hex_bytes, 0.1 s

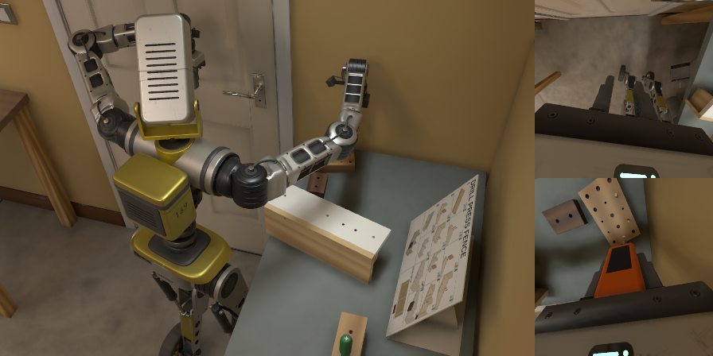R 213 1250 1424, -1 100 1, 31 0 95, 42. L -308 1127 1506, 0 100 0, 84 0 -54, 31. Base. Camera 1445, -4 73 69, 100 5 0

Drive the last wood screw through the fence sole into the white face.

80180180D8027F7800B61800800800800800800B83800800800
